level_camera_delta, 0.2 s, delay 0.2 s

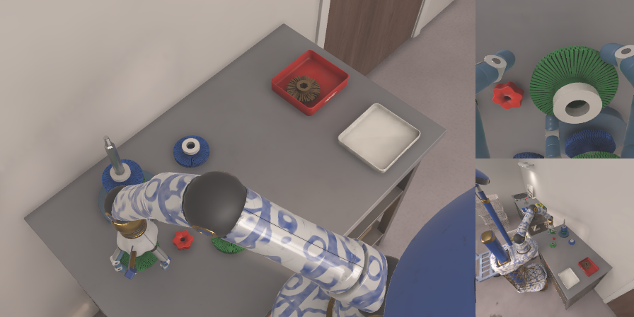R -255 1168 494, 0 100 1, -85 0 53, 101, tips 0 -54 147, 54 27 147, -55 27 147. Base. Camera 1232, -3 84 54, 100 3 0

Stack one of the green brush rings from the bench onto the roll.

R496402516500499500485t500500500i488498501m511498501 B500500500
